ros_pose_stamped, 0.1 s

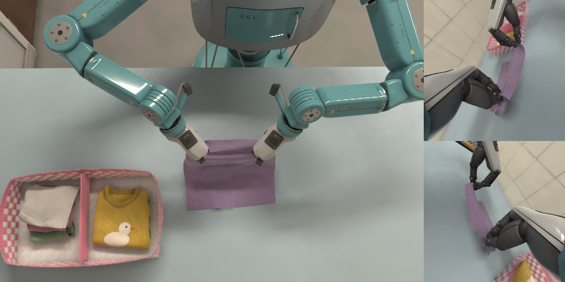R 499 -177 914, 0 1 -100, 75 66 0, 0, tips 15 35 126, 21 49 125, 6 48 126. L 499 -1 913, 1 -1 -100, -76 65 -1, 0, tips 18 -41 124, 22 -54 126, 4 -46 122. Base. Camera 741 -132 2042, -23 0 -97, -1 100 0
right_pose: {position: {x: 0.4987, y: -0.1767, z: 0.9137}, orientation: {x: -0.412, y: -0.911, z: -0.003, w: 0.002}}
right_gripper: {position: 0.0000}
right_thumb: {thumb_x: 0.0154, thumb_y: 0.0353, thumb_z: 0.1256}
right_index: {index_x: 0.0209, index_y: 0.0487, index_z: 0.1251}
right_middle: {middle_x: 0.0055, middle_y: 0.0482, middle_z: 0.1258}
left_pose: {position: {x: 0.4995, y: -0.0010, z: 0.9132}, orientation: {x: -0.419, y: 0.908, z: -0.004, w: 0.001}}
left_gripper: {position: 0.0000}
left_thumb: {thumb_x: 0.0180, thumb_y: -0.0408, thumb_z: 0.1238}
left_index: {index_x: 0.0221, index_y: -0.0538, index_z: 0.1259}
left_middle: {middle_x: 0.0040, middle_y: -0.0460, middle_z: 0.1218}
base: {forward: 0.0000, left: 0.0000, turn_left: 0.000}

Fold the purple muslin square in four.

right_pose: {position: {x: 0.4765, y: -0.1766, z: 0.8975}, orientation: {x: -0.409, y: -0.913, z: 0.000, w: 0.005}}
right_thumb: {thumb_x: 0.0196, thumb_y: 0.0713, thumb_z: 0.1086}
right_index: {index_x: 0.0181, index_y: 0.0272, index_z: 0.1142}
right_middle: {middle_x: 0.0049, middle_y: 0.0364, middle_z: 0.1194}
left_pose: {position: {x: 0.4772, y: -0.0009, z: 0.8971}, orientation: {x: -0.416, y: 0.909, z: 0.003, w: -0.002}}
left_thumb: {thumb_x: 0.0186, thumb_y: -0.0685, thumb_z: 0.1103}
left_index: {index_x: 0.0187, index_y: -0.0310, index_z: 0.1149}
left_middle: {middle_x: 0.0049, middle_y: -0.0433, middle_z: 0.1201}
base: {forward: 0.0000, left: -0.0001, turn_left: 0.000}
